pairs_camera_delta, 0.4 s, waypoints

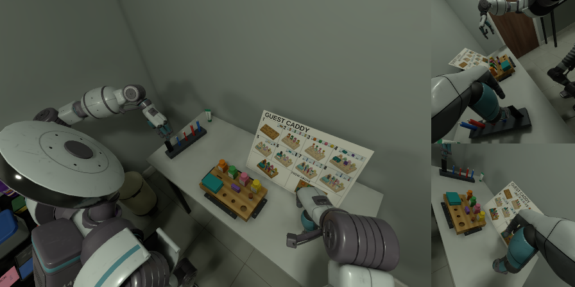R 256 219 569, 13 65 74, 10 -76 65, 44, tips 22 13 153, 22 102 155, 9 54 92. L -263 -37 1002, 20 70 68, -78 -30 55, 14, tips 21 -34 154, 23 -82 155, 9 -54 93. Camera 1634, -13 -65 -74

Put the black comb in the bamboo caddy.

R: position x=+0 y=+0 z=+0 rotation rx=-0.1 ry=+0.0 rz=-0.3 grip=-1 thumb thumb_x=+0 thumb_y=-1 thumb_z=+0 index index_x=+0 index_y=+0 index_z=+0 middle middle_x=+0 middle_y=+0 middle_z=-1 | L: position x=+3 y=+14 z=+16 rotation rx=+0.5 ry=+0.1 rz=+0.5 grip=-11 thumb thumb_x=+0 thumb_y=-8 thumb_z=+0 index index_x=+0 index_y=+7 index_z=+0 middle middle_x=+0 middle_y=+0 middle_z=+0
